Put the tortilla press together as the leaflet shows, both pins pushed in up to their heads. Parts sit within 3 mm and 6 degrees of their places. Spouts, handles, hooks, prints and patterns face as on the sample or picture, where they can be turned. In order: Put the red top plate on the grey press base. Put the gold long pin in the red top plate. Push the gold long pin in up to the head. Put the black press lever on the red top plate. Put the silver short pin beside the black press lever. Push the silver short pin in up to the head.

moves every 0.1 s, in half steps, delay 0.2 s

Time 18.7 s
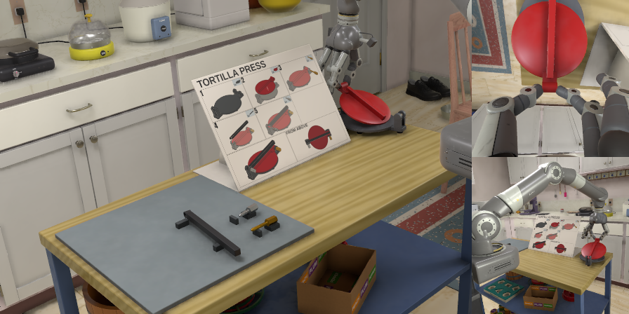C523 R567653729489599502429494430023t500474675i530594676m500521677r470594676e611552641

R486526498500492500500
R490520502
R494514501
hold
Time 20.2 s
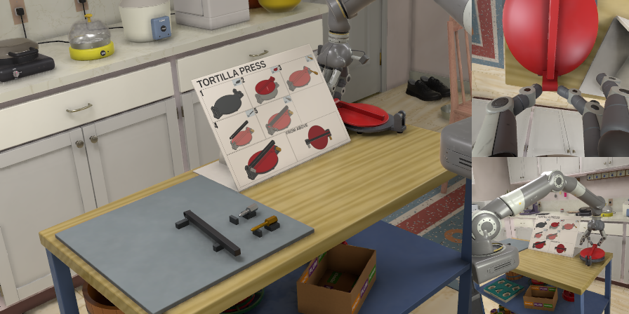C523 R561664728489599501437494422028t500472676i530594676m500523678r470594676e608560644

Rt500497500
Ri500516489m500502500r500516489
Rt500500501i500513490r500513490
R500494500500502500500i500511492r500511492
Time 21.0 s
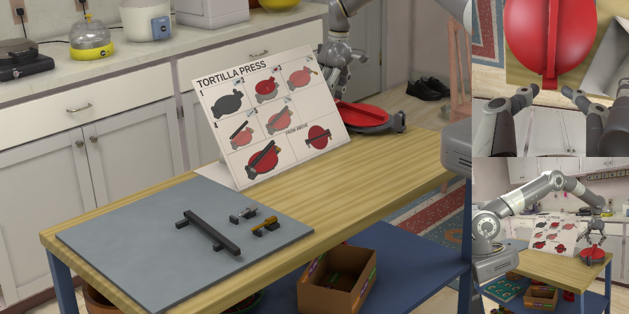C523 R561662729489599501436494423041t500466676i530624658m500531678r470624658e608559643

R507478507498546498500i500503497r500503497
R508484509498554498500i500503497r500503497
R508492511498556498500i500505496r500505496
R510496512498556498500i500503497r500503497
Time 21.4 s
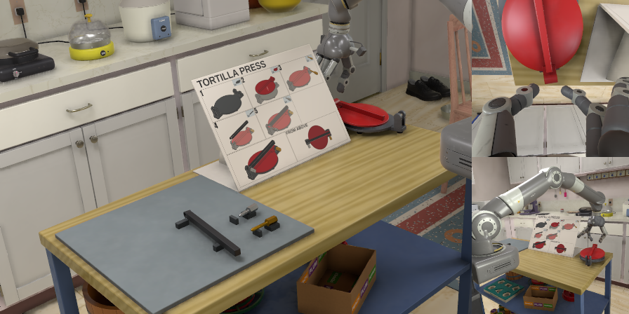C523 R562656730490599504419494441041t500466676i530621660m500531678r470621660e607556641

R510500512500556500500
R510500510500556500500i500504496r500504496
R512500508498556500500i500503497r500503497
R511500504498556500500e481504493
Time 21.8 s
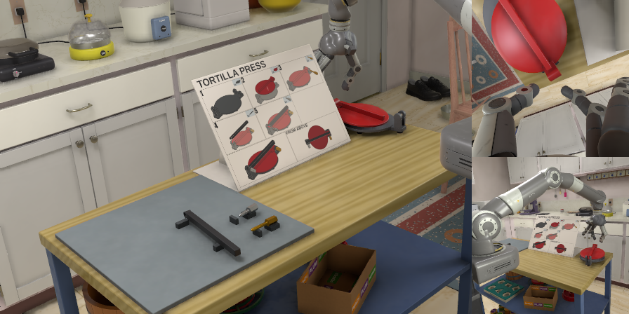C523 R564655732493600506402494481041t500466676i530621661m500531678r470621661e604556640

R514500502498556500500
R512498498498556500500i500503497r500503497
R514498498498556500500
R513500496498556500500i500503497r500503497
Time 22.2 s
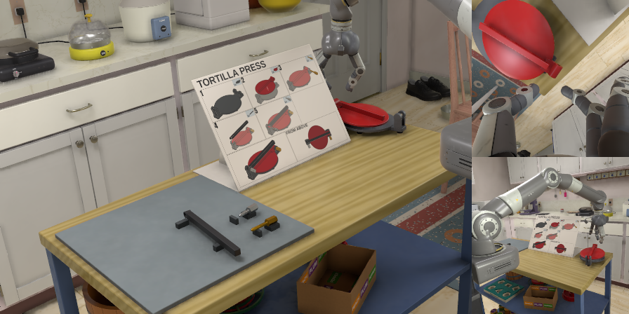C523 R567655733495600507403494524041t500466676i530619662m500531678r470619662e601557639

R511500492498556500500i500506494r500503497
R510500488500556500500r500503497
R508500487500556500500
R508498485498556500500
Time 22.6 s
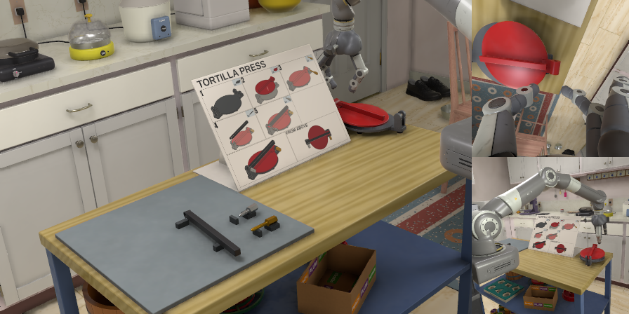C523 R570655733498600507423494563041t500466676i530618663m500531678r470617663e598556637

R507500483498556502500
R507500483500556502500r500506495
R503498481500556502500
R501500480498556502500
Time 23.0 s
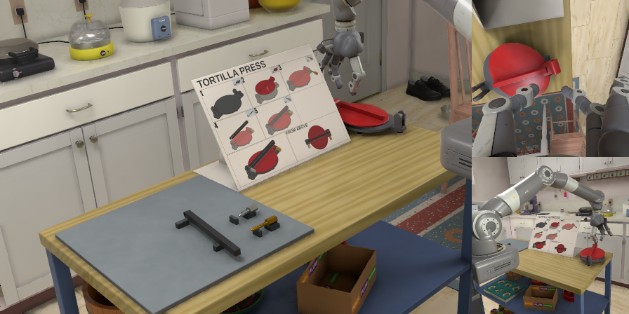C523 R572655729500600507457494590041t500466676i530619662m500531678r470616665e595554634

R501502480498556500500r500505496
R501500482500556500500r500505496
R497500482500556502500r500505496e472500480
R497502482500556502500r500504496
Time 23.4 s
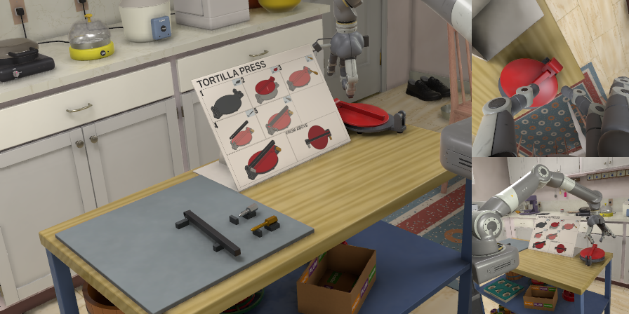C523 R573655725502600506499494600041t500466676i530619662m500531678r470619662e591552630

R496504487500556502500
R496510490500550500500r500503497
R497516496500540500500
R500522498500528502500
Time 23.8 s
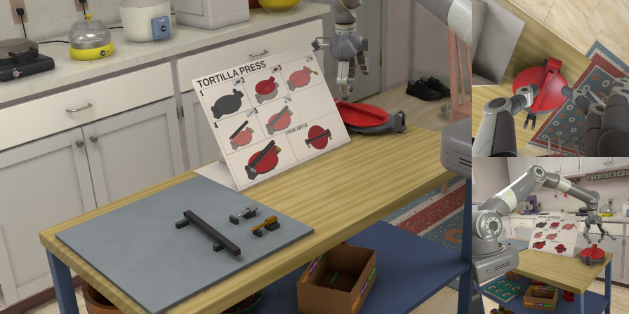C523 R572656721503600506542494591041t500466676i530619662m500531678r470622660e586552626

R500528500500518502500r500504496
R500528500500508500500
R500524500
R502516500500500500500r500504496
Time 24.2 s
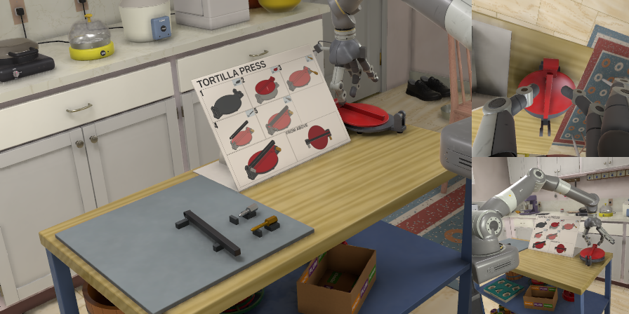C523 R572660721503600505562494578041t500466676i530619662m500531678r470622659e583556626

R502506500
hold
hold
R499500496t500506500m500495500r500503497
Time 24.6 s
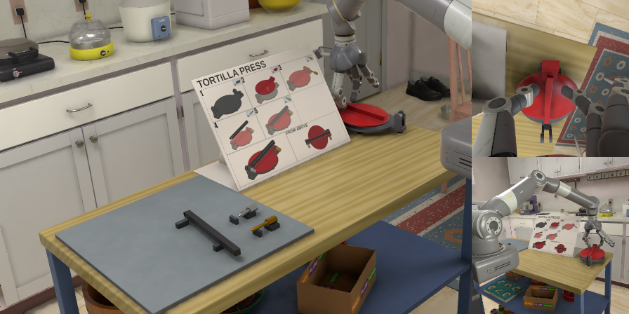C523 R572664721504600504563494577041t500466676i530619662m500531678r470622660e582557627

R501500494
R501500496t500506500m500495500
Rt500506500m500495500
Rt500506500m500495500
Rt500506500m500495500
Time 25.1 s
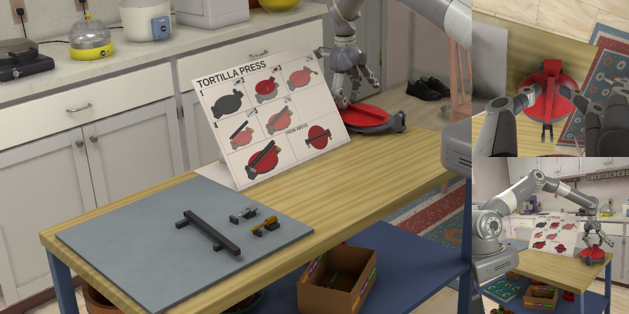C523 R572664720504600505563494578032t500471676i530619662m500527678r470621660e582557626

Rt500506500m500495500
Rt500506500m500495500
Rt500506500m500495500
Rt500506500m500495500
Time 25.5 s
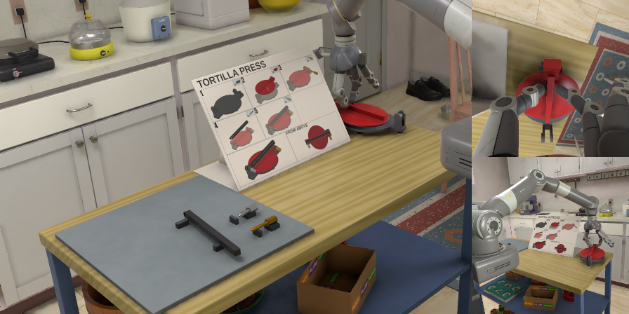C523 R572664720504600505563494578020t500478676i530619662m500521678r470621660e582557626

R500502500t500506500m500495500
Rt500500499m500495500
R500502502t500505498i500505495m500494498r500503497
Rt500512495i500502498m500483492r500499500
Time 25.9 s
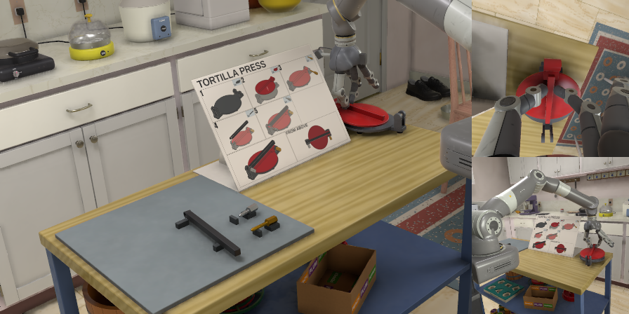C523 R572664720504600505563494578009t500484677i530619662m500516679r470621660e582557626

Rt500519492i500498501m500474487r500496503
Rt500520491i500495504m500473486r500494505
Rt500520491i500495504m500473486r500495504
Ri500497502r500496503
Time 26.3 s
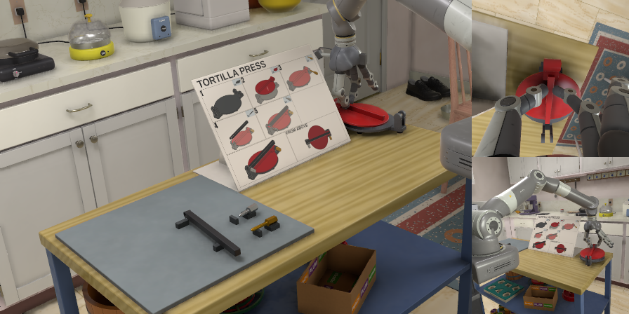C523 R572664720504600505563494578006t500484676i530615665m500514678r470615665e582557627

Ri500497502
Rr500497502
R504500499i500497502
R510500496
R513502492500498500500
R511502492i500498501r500499501
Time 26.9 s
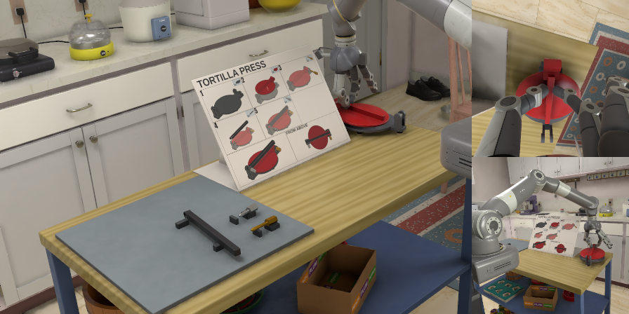C523 R572664720504600505563494578006t500485676i530608670m500514678r470608670e582557627

R505500495
hold
Ri500498501
Rt500514493i500497502r500501499
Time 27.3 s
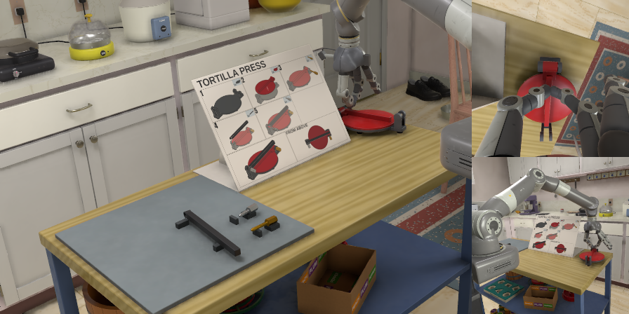C523 R574665718503600505562494578000t500490674i530605672m500507675r470607671e583555626

Rt500500502i500520485m500502503r500519485
Rr500519485
Rt500501502m500500503
R500500502m500497501
Rt500508497i500500499m500489496r500503497
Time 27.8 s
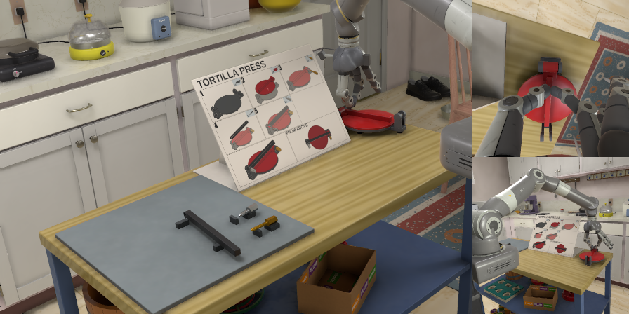C523 R574665718504600505562494578000t500489676i530619662m500510677r470617664e583555626

Rt500515493i500495505m500480490r500498502
Rt500508497i500493506m500490496r500489508
Rt500503498i500493506m500496498r500491507
Rt500496502i500496503m500503501r500494504
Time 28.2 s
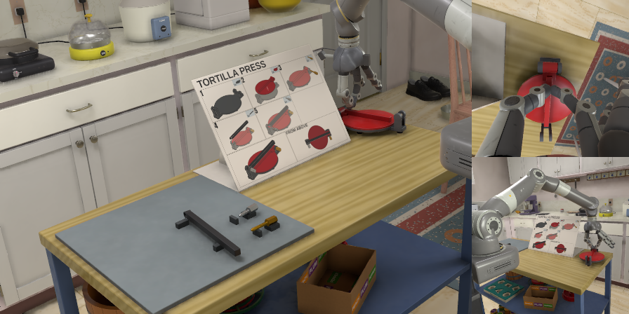C523 R574665719504600505562494578000t500490676i530622659m500508678r470620662e583555626

Rt500478507i500501499m500526507r500503498
Rt500444508i500506495m500546508r500509493
Rt500429501i500508493m500564502r500510492
Rt500442495m500551496
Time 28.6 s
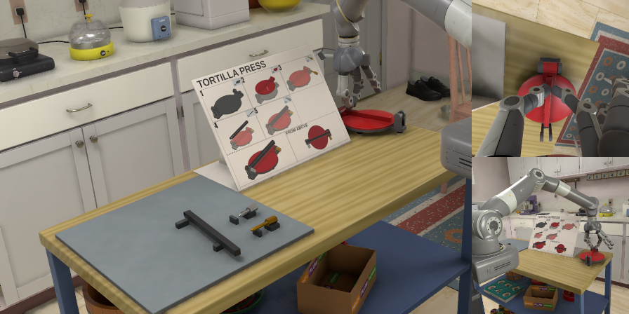C523 R574665719504600505562494578006t500485678i530616664m500515681r470612667e583555626

Rt500464492m500537492r500505496
Rt500482493m500521493r500505496
Rt500489496m500511496r500505496
Rt500495497m500503498r500503497
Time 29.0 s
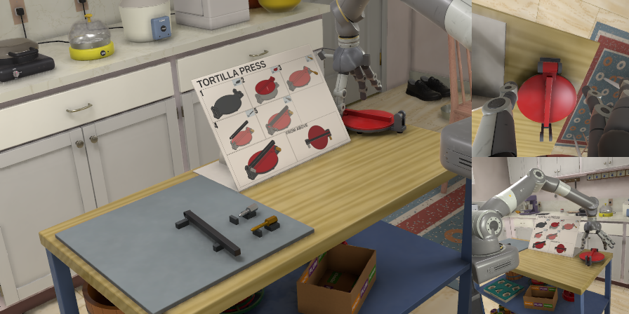C523 R574665719504600505562494578139t500418680i530624657m500580682r470620662e583555626

R502490500t500506498m500491499
R502476498t500510499m500489500
R514464487t500510499m500489500
R534458472t500509499m500489499
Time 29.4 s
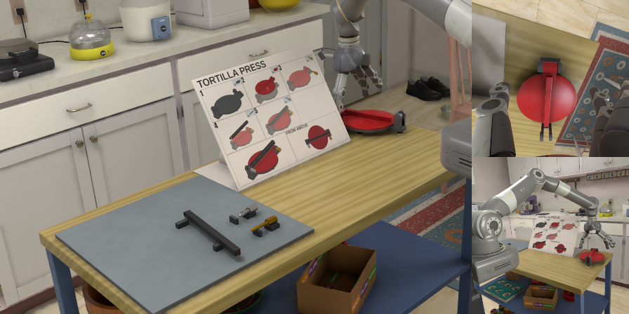C523 R574664719504600505562494578152t500411677i530624657m500587679r470624658e583555626

R545464456t500508500m500489500
R543478442t500507500m500489500
R524490423t500506500m500488500
R500496407t500507500m500489500
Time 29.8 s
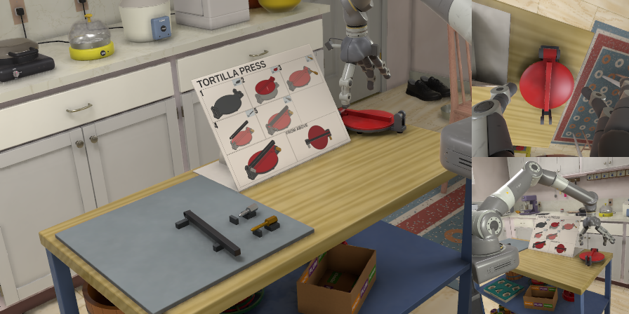C523 R580656713503600505562494578124t500424676i530624657m500571678r470625657e586545620

R477502398t500507500m500489500
R463506399t500508499m500488500
R455506400t500509499m500488499
R453506402t500509500m500488494
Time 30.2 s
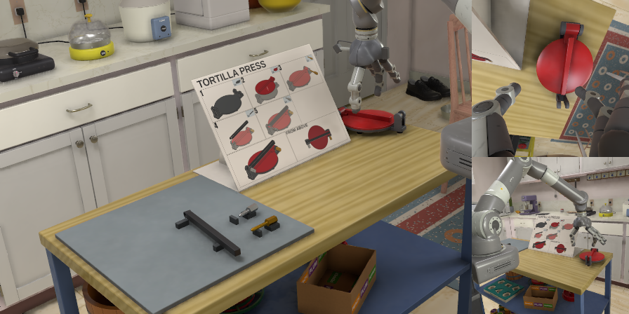C523 R581655694503600505562494578104t500431676i530624657m500558678r470625657e586533607

R451508405498494498500t500509500m500488488
R449508405498488498500t500509500m500487484
R449508405500474500500t500510500m500489488e500478439
R451508403502458500500t500509498m500490493
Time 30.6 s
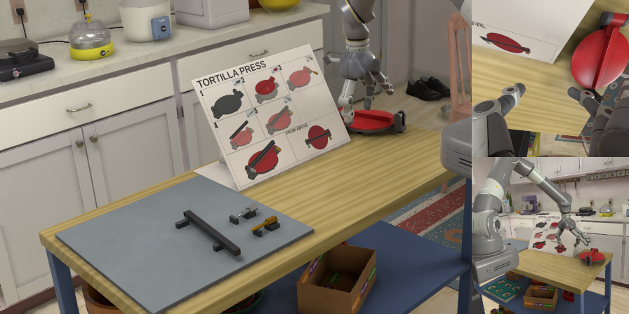C523 R571656672503600505561494579078t500440676i530624657m500542672r470625657e584527592

R449508403502450498500t500512491m500491498
R449506405500448498500t500512487m500494500
R451508403500448500500t500512484m500496500
R451508405502448500500t500511489
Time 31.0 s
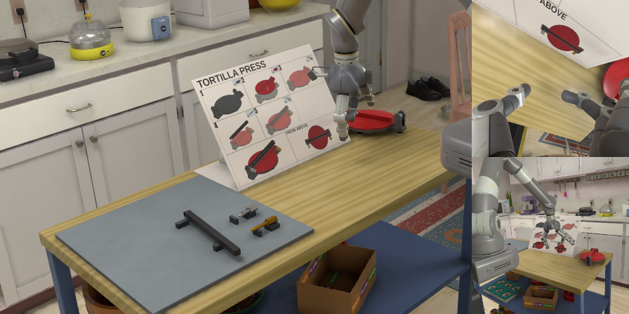C523 R560658651503600508536492593052t500452674i530624657m500528660r470625657e586522579

R451506405502450500500t500508494
R449508403500450500500t500507499
R451508405500448500500t500505500
R451508405502448502500t500497503
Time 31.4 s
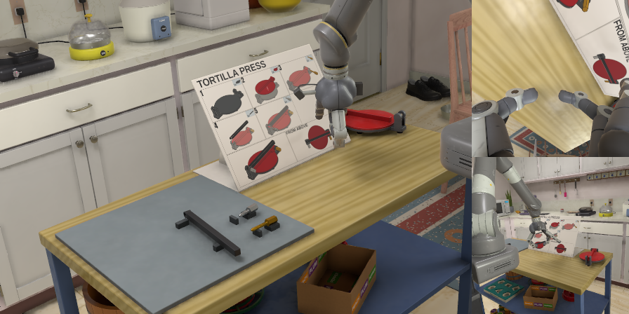C523 R549660630500600510497490599034t500467658i530624657m500525660r470625657e590518570

R451506405502450502500t500503500
R449506405500450502500
R448506407500458502500
R448506407500470502500
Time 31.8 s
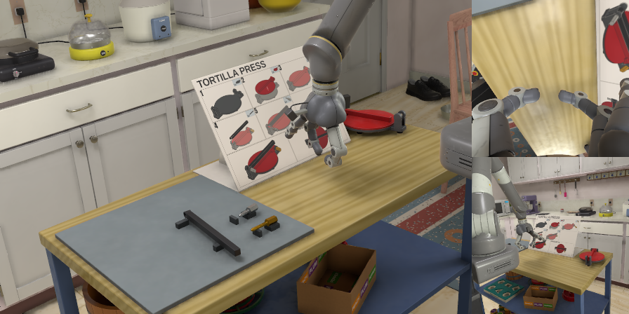C523 R538661608496599511459488590032t500469659i530624657m500524660r470625657e591516563

R444504406500482500500
R440504409
R437502415e476522451
R431500418e474524452
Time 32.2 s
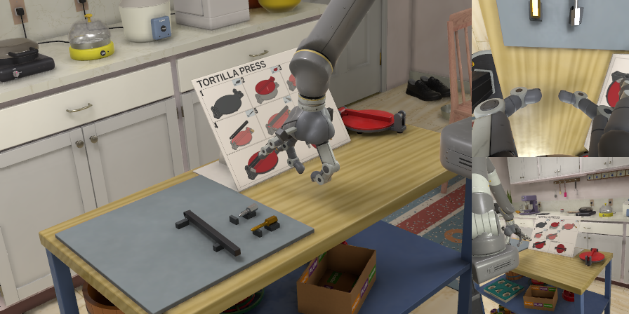C523 R526663587493599510438488577028t500473658i530624657m500524660r470625657e589518556

R433502426e473526460
R439504439e472526468
R455510459e476524480
R476518478e480518489
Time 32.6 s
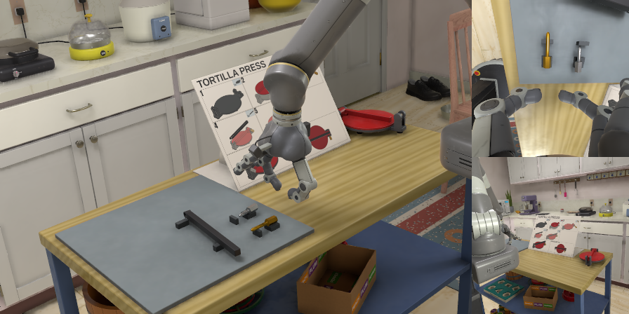C523 R511663569493599510438488577028t500473658i530624657m500524660r470625657e583524545

R490516491e489510496
Re498502500
hold
hold
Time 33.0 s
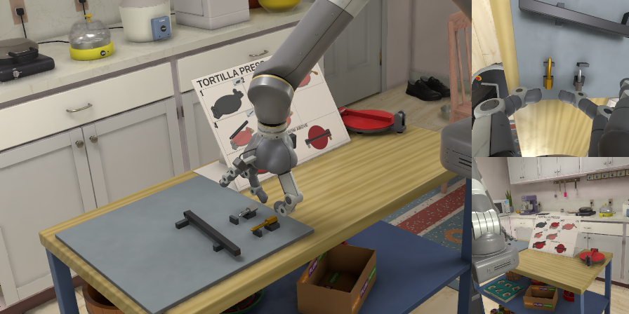C523 R505666563493599510438488577028t500473658i530624657m500524660r470625657e578528542

R500512502
R500524502
R502534502
R502536502
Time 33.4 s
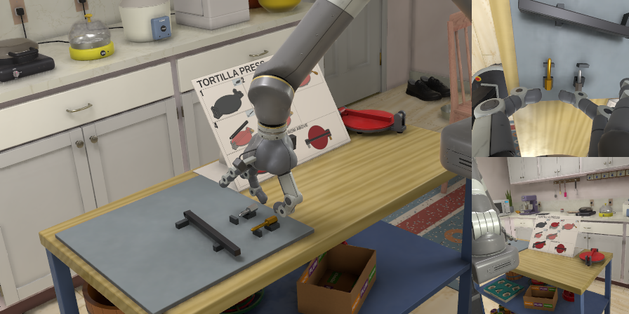C523 R505667563493599510438488577028t500473658i530624657m500524660r470625657e578528542

R500532500
R500524500498498502500
R502512500
R502502502500500500500
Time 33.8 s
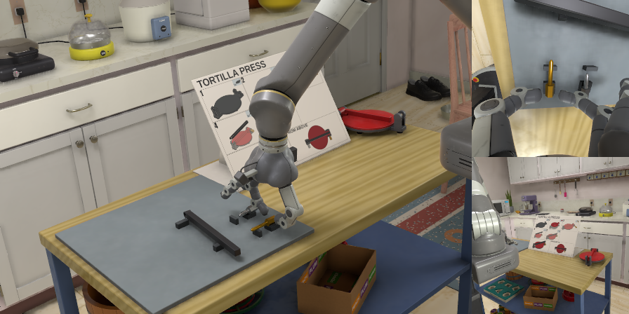C523 R505675563493599510438488577028t500473658i530624657m500524660r470625657e574532542

hold
hold
R500500500t500503500m500496500
Rt500504500m500495500
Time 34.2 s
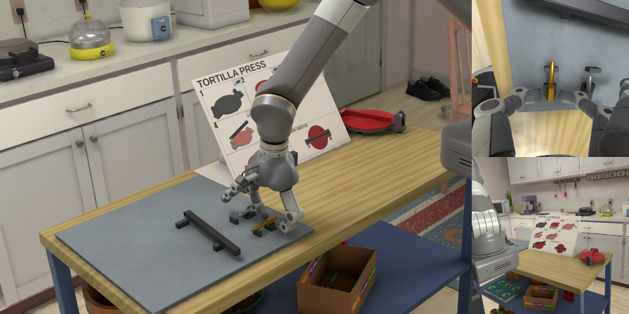C523 R505676563492599509437488577028t500473658i530624657m500524660r470625657e573533543

Rt500504500m500495500
Rt500504500m500495500
Rm500495500
Rt500503500m500495500
